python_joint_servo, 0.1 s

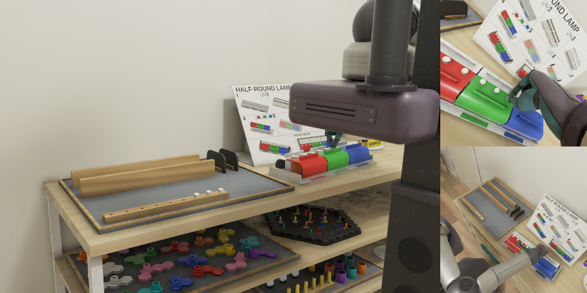R joints 93 85 61 90 -67 24 -26, 461 -352 83, 2 0 -100, 99 11 2, 0, tips 15 43 124, 17 53 125, 7 43 67, -10 40 59, -21 40 54. Torso joints 773. Base. Camera -440 708 369, 81 -54 -22, -55 -83 1
arm.servo_j([1.621, 1.485, 1.058, 1.568, -1.161, 0.422, -0.449])
arm.gripper.move(0.000)
arm.move_thumb(0.015, 0.043, 0.124)
arm.move_index(0.017, 0.053, 0.125)
arm.move_middle(0.007, 0.043, 0.067)
arm.move_ring(-0.010, 0.040, 0.059)
arm.move_little(-0.021, 0.040, 0.054)
torso.move(0.773)
base.move(0.000, 0.000, 0.000)

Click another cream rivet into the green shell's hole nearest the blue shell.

arm.servo_j([1.617, 1.497, 1.042, 1.559, -1.167, 0.424, -0.452])
arm.move_thumb(0.016, 0.054, 0.120)
arm.move_index(0.018, 0.041, 0.121)
arm.move_middle(0.007, 0.044, 0.064)
arm.move_ring(-0.010, 0.041, 0.058)
arm.move_little(-0.022, 0.041, 0.051)
torso.move(0.771)
